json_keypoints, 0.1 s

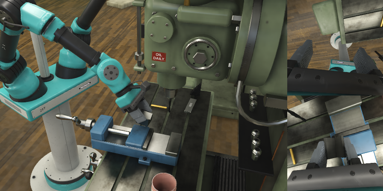R 781 -137 115, 61 17 -77, 25 -97 -2, 40. L 666 283 237, 0 0 -100, 0 -100 0, 94. Camera 1251 -742 726, -50 65 -57, 79 61 0
{"right": {"points": [707.6, -156.8, 208.0, 773.6, -107.5, 115.8, 788.3, -165.5, 114.7]}, "left": {"points": [665.4, 282.6, 357.1, 665.6, 225.6, 237.1, 665.5, 339.6, 237.1]}}

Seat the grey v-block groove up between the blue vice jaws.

{"right": {"points": [744.0, -179.5, 198.1, 817.7, -130.2, 113.5, 832.5, -177.8, 113.4]}, "left": {"points": [665.6, 282.8, 357.1, 665.7, 225.8, 237.1, 665.6, 339.8, 237.0]}}
